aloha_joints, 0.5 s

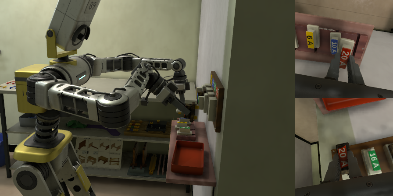R joints 87 31 -78 117 41 -93 79, 520 -79 238, 78 -1 -62, 1 100 0, 17. L joints 83 62 -81 82 83 -84 15, 518 400 119, 16 0 -99, 8 100 2, 17. Torso joints 413. Camera 483 -1155 576, -9 96 -27, 99 10 2
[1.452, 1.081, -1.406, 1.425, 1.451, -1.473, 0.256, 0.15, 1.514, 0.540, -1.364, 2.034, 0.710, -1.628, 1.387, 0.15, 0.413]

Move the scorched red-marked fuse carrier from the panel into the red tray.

[1.409, 1.086, -1.357, 1.926, 1.147, -1.306, 0.791, 0.00, 1.395, 0.404, -1.357, 1.810, 0.906, -1.620, 1.319, 0.00, 0.413]
